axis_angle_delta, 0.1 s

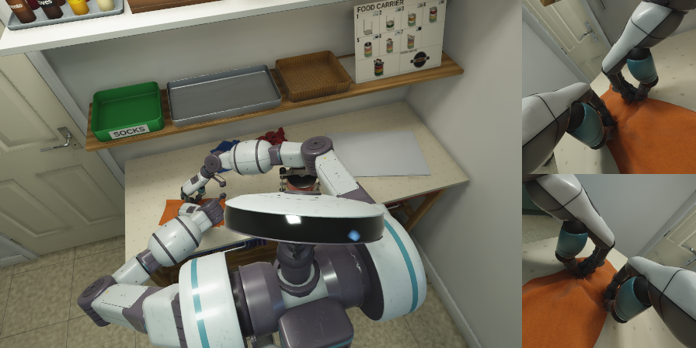R 656 246 819, -2 13 -99, -8 99 13, 0, tips 22 53 150, 30 70 153, 6 69 152. L 556 270 820, 7 10 -99, -58 -81 -13, 0, tips 22 -52 150, 29 -71 153, 6 -71 152. Base. Camera -127 113 2036, 56 -14 -81, -27 -96 -2

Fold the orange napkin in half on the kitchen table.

right position: 0.0 0.0 0.0; thumb: 0.2 1.5 -0.6; index: 0.0 -1.3 -0.5; middle: 0.1 -0.4 -0.1
left position: 0.0 0.0 0.0; rotation: -0.36 0.93 0.00 0.1; thumb: 0.2 -1.5 -0.6; index: 0.0 1.2 -0.4; middle: 0.1 0.3 -0.1
base: 0.0 0.0 0.0
